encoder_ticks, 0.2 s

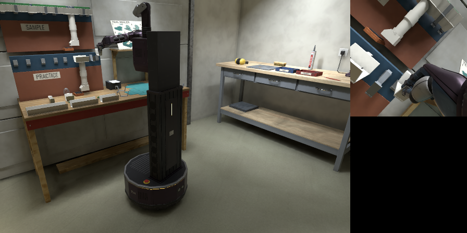R joints 106 18 -111 73 37 -64 92, 724 -82 1117, 52 -14 -84, 81 -22 54, 0, tips 13 33 103, 20 42 105, 5 43 105, -8 36 47, -18 35 42. Torso joints 671. Base. Camera -1097 1161 1301, 57 -74 -36, -79 -61 1
3252,2248,779,2879,2465,1323,3098,0,13,33,103,20,42,105,5,43,105,-8,36,47,-18,35,42,671,0,0,2048

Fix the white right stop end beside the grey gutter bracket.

3253,2249,780,2882,2464,1321,3099,0,22,77,67,11,16,88,2,18,85,-8,36,47,-18,35,42,671,0,0,2048
